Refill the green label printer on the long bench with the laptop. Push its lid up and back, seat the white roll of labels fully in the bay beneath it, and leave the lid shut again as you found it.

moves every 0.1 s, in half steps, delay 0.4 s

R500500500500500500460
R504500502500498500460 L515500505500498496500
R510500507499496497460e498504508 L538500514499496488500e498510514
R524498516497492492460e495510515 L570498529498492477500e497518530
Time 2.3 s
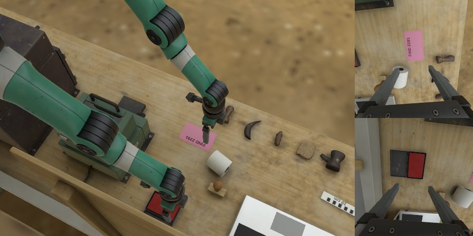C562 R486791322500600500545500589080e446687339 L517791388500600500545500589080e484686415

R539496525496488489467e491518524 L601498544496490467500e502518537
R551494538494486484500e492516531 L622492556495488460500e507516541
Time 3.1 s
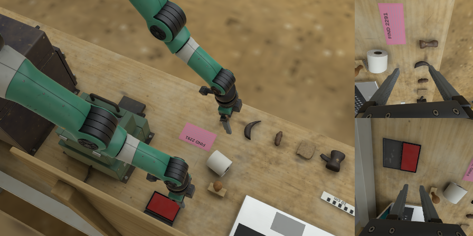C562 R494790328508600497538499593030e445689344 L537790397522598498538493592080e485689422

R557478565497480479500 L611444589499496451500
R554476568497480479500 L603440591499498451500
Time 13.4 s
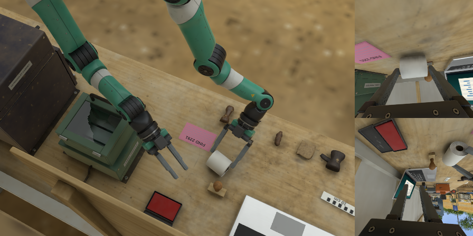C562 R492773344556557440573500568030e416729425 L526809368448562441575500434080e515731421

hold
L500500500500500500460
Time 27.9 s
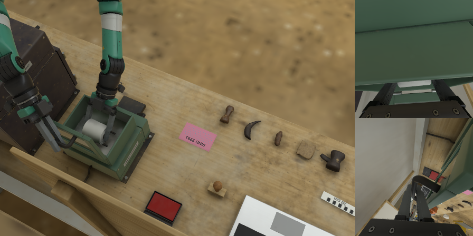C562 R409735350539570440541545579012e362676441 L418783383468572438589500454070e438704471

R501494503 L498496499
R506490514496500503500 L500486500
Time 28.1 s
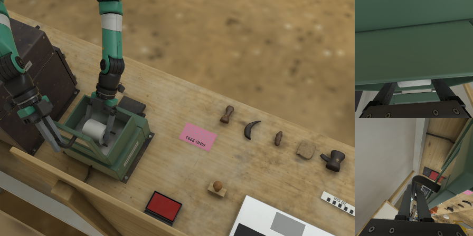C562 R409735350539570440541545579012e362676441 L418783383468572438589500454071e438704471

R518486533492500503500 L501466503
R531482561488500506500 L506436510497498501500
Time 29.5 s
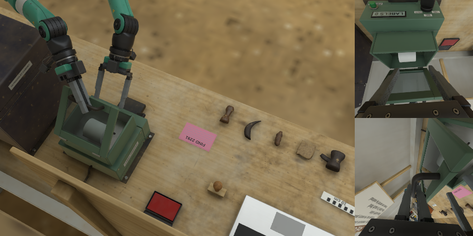C562 R425738382532558425535566567012e363697472 L435759401472563427593500464080e433704501

R515548525 L614488572496460500500
R510534516 L595490561496466500500
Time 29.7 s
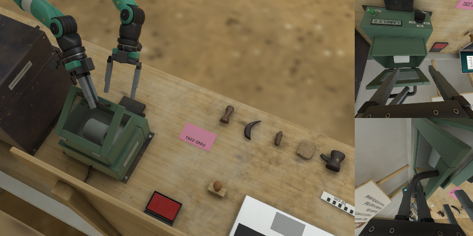C562 R428745389531557424534568565012e364698475 L444757408480561424597500474080e427702505

R508526511 L570494544497474501500
R507522508 L541496526
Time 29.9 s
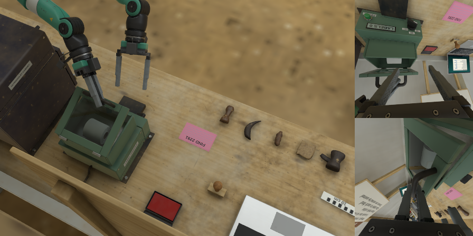C562 R431751393531557424534568565012e366697476 L453756414489560421599500486080e420701505

R505518507
R506516505
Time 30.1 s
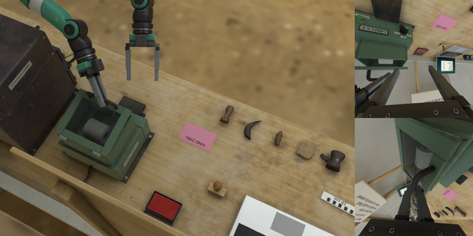C562 R432756396532557424534568565012e367697476 L463755420498559419600500498080e415700500

R506516505 L504500502
R505516504
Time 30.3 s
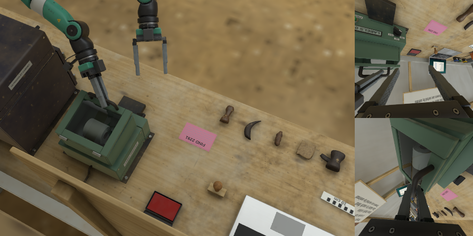C562 R432758397532557424534568565012e369696476 L469754425505558419600500506080e413700496

R505514504
R505512504
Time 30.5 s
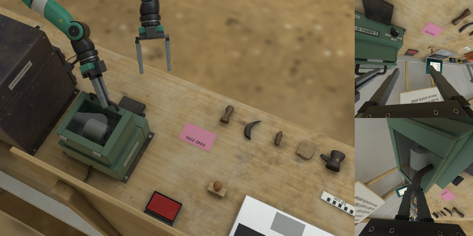C562 R432760397532557424534568565012e370695475 L471754426507558419600501509080e413700494

hold
hold
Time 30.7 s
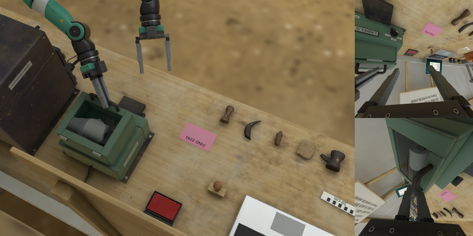C562 R433760397531557424534568565012e370695475 L471754426507558419600500509080e413700494

hold
hold
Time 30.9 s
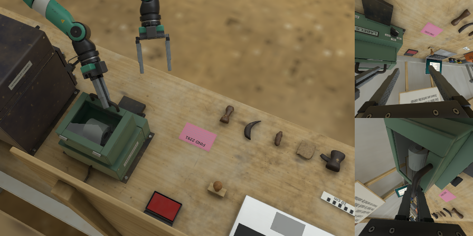C562 R433761397531557424534568565012e371695475 L472754426507558419600500509080e413700494

hold
L504498502
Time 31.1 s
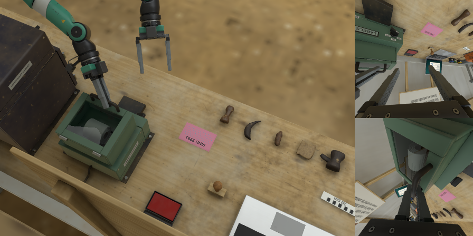C562 R433762398531557424534568565012e371695475 L472754426507558419600500509080e413700494

L505498503
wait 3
R504502502
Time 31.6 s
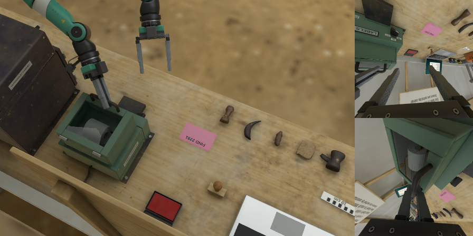C562 R433762398531557424534568565012e371695475 L472754426507558419600500509080e413700494

R502498501503500499516
hold
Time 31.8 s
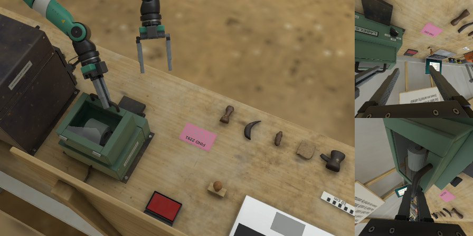C562 R433762398531557424534568565012e371695475 L472754426507558419600500509080e413700494

R503496499
hold
R500498500
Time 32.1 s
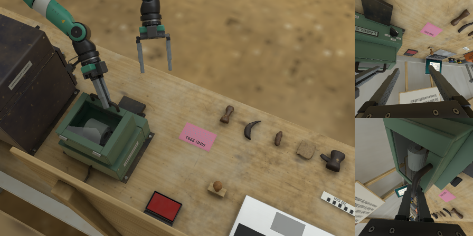C562 R433762398531557424534568565012e371695475 L472754426507558419600500509080e413701494

R497492507
R491486518
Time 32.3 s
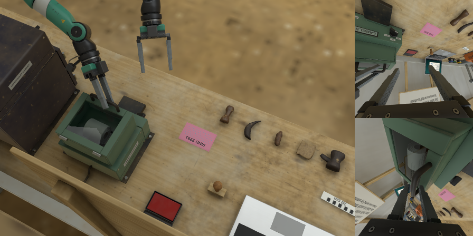C562 R433761398532557424534568566028e371695475 L472754426507558419600500509080e413701494

R484472534499498502500
R478456545496496503500
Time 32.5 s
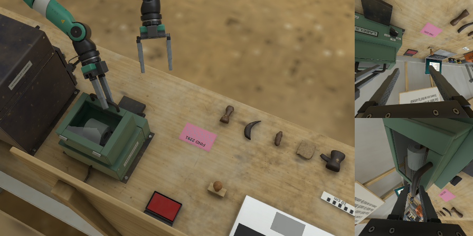C562 R433761398532558425534567566028e371695475 L472754426507558419600500509080e413701494

R477436549491490505500
R479420543487482505540
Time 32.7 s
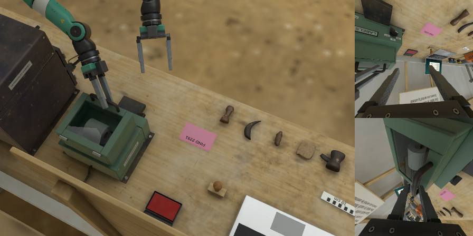C562 R433761398532557425534567566028e370695475 L472754426507558419600500509080e413701494

R479406534481476507540
R480402528479472508540
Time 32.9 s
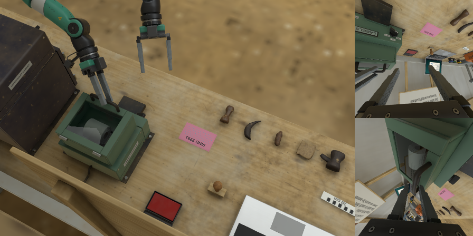C562 R432758401532557425533568566028e367697478 L472754426507558419600500509080e413701494

R485412522479476508540
R488432516484482506533
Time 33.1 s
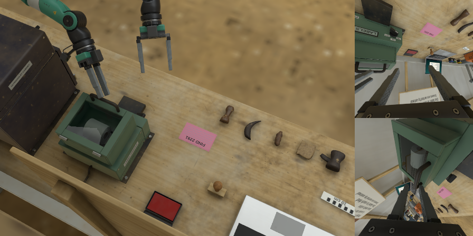C562 R430753405533556424531569565028e362700482 L472754426507558419600500509080e413701494

R494458508489488504500
hold
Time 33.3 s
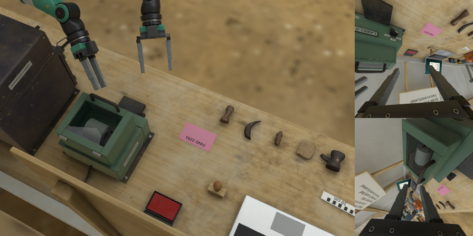C562 R428745408537553424525573564040e356703486 L472754426507558419600500509080e413701494

hold
R500500500498500499500
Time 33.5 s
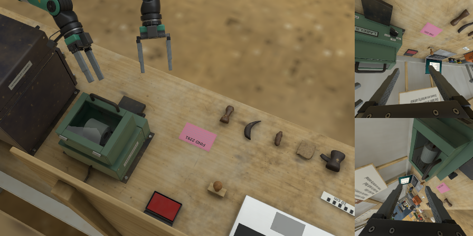C562 R427738410542550424519577561069e351704489 L472754426507558419600500509080e413701494

hold
hold
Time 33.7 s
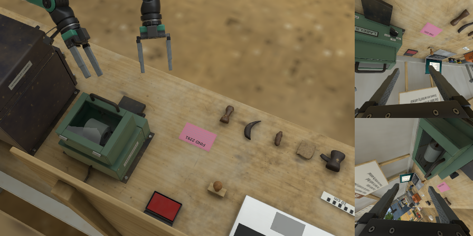C562 R426735411544548424516579559080e349704491 L472754426507558419600500509080e413701494

hold
hold
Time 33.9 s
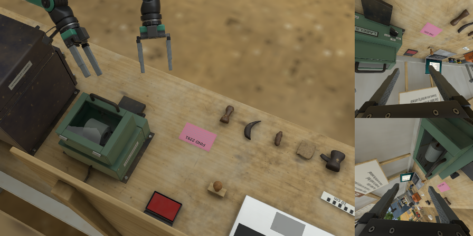C562 R426734411544548424515579559080e348704491 L472754426507558419600500509080e413701494

hold
hold
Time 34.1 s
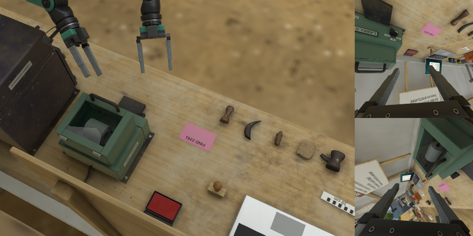C562 R426734411544547424516579559080e348705491 L472754426507558419600500509080e413701494

hold
hold
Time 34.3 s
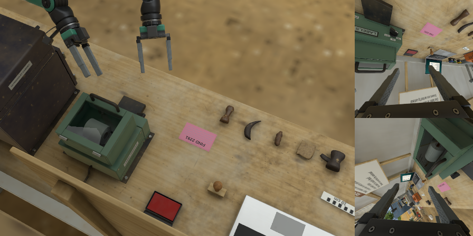C562 R426734411544547424516580559080e348705491 L472754426507558419600500509080e413701494

hold
hold
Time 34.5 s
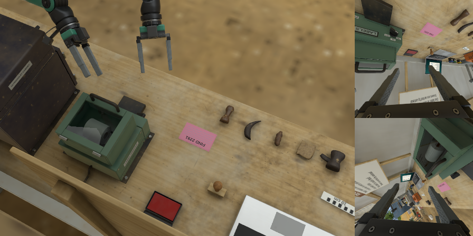C562 R426734411544547424516580558080e348705491 L472754426507558419600500509080e413701494

hold
hold
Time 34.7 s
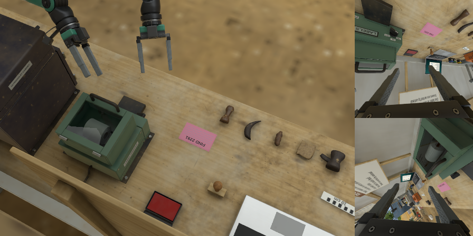C562 R426734411544547424516580558080e348705491 L472754426507558419600500509080e413701494

hold
hold
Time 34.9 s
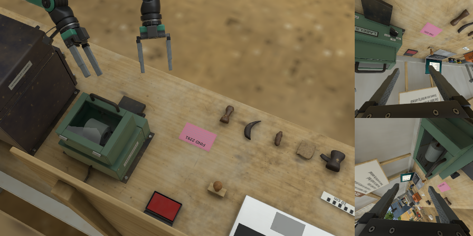C562 R426734411544547424516580558080e348705491 L472754426507558419600500509080e413701494

done
